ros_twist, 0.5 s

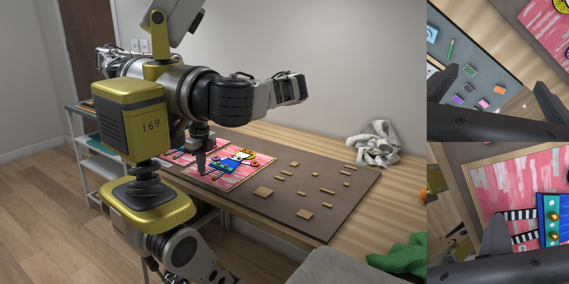R 197 58 44, 0 0 -100, 100 8 0, 0. L 419 462 130, 0 0 -100, -82 -57 0, 110. Base. Camera -427 -668 555, 63 67 -40, 72 -70 -3

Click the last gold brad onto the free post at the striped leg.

right_twist: {linear: {x: 0.000, y: -0.001, z: 0.031}, angular: {x: 0.01, y: 0.01, z: 0.00}}
right_gripper: {position: 0.019}
left_twist: {linear: {x: 0.000, y: 0.000, z: 0.000}, angular: {x: 0.00, y: 0.00, z: 0.00}}
left_gripper: {position: 0.110}
cmd_vel: {linear: {x: 0.000, y: 0.000}, angular: {z: 0.000}}
